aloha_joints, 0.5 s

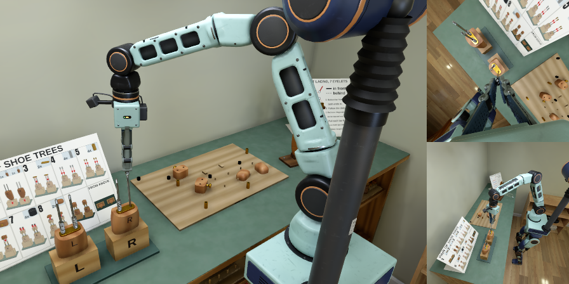R joints -12 22 25 90 -7 67 -30, 464 276 316, 2 7 -100, 93 -38 -1, 11. Torso joints 438. Base. Camera -309 594 811, 69 -55 -47, -61 -79 3
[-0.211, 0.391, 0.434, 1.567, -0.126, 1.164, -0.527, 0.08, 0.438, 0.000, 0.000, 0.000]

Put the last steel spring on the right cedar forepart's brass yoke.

[-0.210, 0.398, 0.431, 1.595, -0.130, 1.130, -0.526, 0.00, 0.438, 0.000, 0.000, 0.000]
